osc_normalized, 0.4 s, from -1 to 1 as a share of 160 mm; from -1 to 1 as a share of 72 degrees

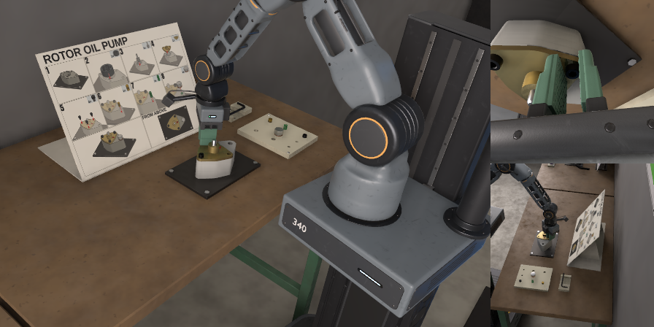R 106 -431 79, 0 0 -100, -52 -85 0, 16. Base. Camera 832 405 737, -61 -58 -55, -74 67 11

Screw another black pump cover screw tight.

[-0.014, 0.001, 0.002, -0.008, 0.001, 0.662, 0.66, 0.000, 0.000, 0.000]
